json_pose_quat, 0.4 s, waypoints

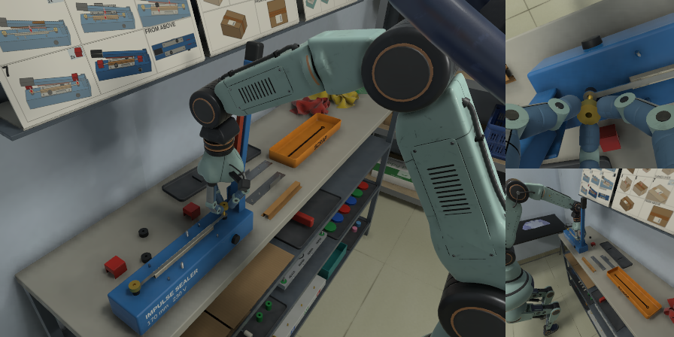R 475 -1 944, 1 -5 -100, 77 64 -3, 16, tips 0 -17 145, 13 8 145, -13 7 144. Base. Camera 50 498 1489, 47 -68 -57, -82 -58 1
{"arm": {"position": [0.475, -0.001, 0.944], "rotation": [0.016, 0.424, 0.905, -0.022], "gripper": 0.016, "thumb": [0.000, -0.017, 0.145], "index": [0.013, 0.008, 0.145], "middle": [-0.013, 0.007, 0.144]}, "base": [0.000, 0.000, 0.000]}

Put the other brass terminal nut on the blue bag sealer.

{"arm": {"position": [0.475, -0.001, 0.940], "rotation": [0.014, 0.427, 0.904, -0.019], "gripper": 0.001, "thumb": [0.000, -0.012, 0.143], "index": [0.007, 0.004, 0.141], "middle": [-0.007, 0.004, 0.141]}}
